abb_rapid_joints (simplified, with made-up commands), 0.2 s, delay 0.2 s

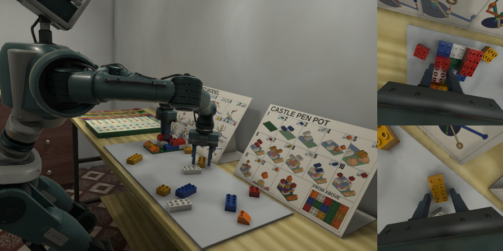R joints 93 39 -110 85 -86 72 -6, 520 -227 29, 0 0 -100, 77 -64 0, 48. L joints 86 16 -94 79 87 -84 62, 501 33 59, 0 0 -100, -2 -100 0, 30. Torso joints 309. Base. Camera -106 -1029 441, 55 80 -26, 83 -55 8
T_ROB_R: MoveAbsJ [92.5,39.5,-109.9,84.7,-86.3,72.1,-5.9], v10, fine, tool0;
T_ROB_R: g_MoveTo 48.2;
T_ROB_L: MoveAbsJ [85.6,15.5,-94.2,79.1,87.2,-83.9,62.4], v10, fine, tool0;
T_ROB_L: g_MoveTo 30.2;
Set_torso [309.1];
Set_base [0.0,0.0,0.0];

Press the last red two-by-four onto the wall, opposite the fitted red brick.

T_ROB_R: MoveAbsJ [92.5,39.4,-110.0,84.6,-86.3,72.0,-5.9], v10, fine, tool0;
T_ROB_L: MoveAbsJ [85.2,15.8,-94.3,79.4,86.8,-83.6,62.7], v10, fine, tool0;
T_ROB_L: g_MoveTo 0.4;
Set_base [-0.1,0.0,0.0];
